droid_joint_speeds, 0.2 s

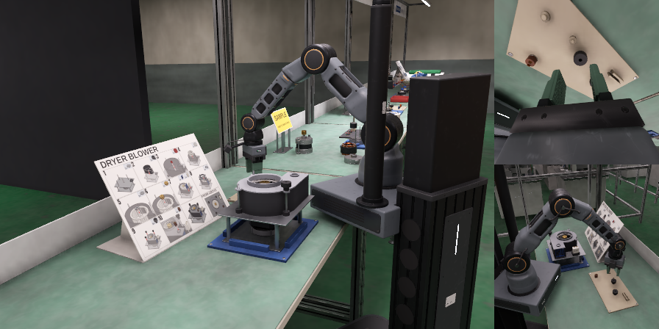R joints -28 36 101 0 43 -54, 473 224 93, 0 0 -100, 99 -13 0, 42. Torso joints 529. Base. Camera -865 1072 550, 82 -50 -26, -53 -85 -3

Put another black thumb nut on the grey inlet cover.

[0.05, 0.26, -0.08, 0.03, -0.16, -0.21, 0.55, 0.000, 0.000, 0.000, 0.00]
